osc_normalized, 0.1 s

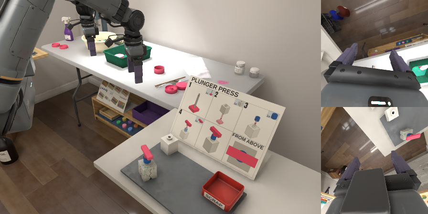R 460 50 335, 0 0 -100, -1 -100 0, 94. L 341 462 311, 0 0 -100, 0 100 0, 94. Base. Camera 246 -804 741, 30 79 -54, 94 -35 0

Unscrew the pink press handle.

[-0.006, -0.067, -0.049, 0.000, 0.001, -0.078, -0.15, 0.000, 0.000, 0.000, 0.000, 0.000, 0.000, -1.00, 0.000, 0.000, 0.000]
